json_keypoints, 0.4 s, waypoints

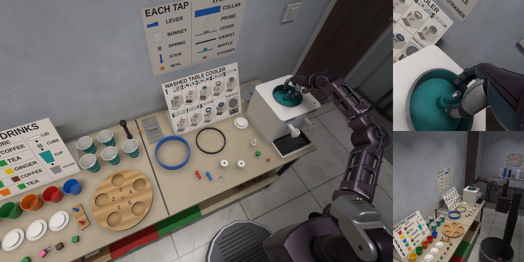R 612 -400 252, 7 2 -100, 100 0 7, 40, tips 13 13 105, 20 65 105, 5 65 105, -8 34 55, -18 33 50. Base. Camera 174 317 988, 48 -24 -85, -41 -91 2
{"arm": {"points": [604.1, -401.7, 371.7, 582.0, -399.9, 250.0, 642.0, -399.8, 254.0], "thumb": [12.7, 12.8, 104.5], "index": [20.5, 65.5, 104.9], "middle": [5.1, 65.4, 105.0], "ring": [-8.0, 33.7, 55.1], "little": [-18.0, 33.1, 49.6]}, "base": [0.0, 0.0, 0.000]}

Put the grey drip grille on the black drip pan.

{"arm": {"points": [603.8, -402.1, 402.3, 581.4, -400.4, 280.6, 641.8, -400.4, 284.5], "thumb": [13.0, 12.5, 103.8], "index": [20.5, 65.5, 104.8], "middle": [5.1, 65.5, 105.0], "ring": [-8.0, 33.7, 55.2], "little": [-17.4, 33.4, 48.8]}, "base": [0.0, 0.1, 0.000]}
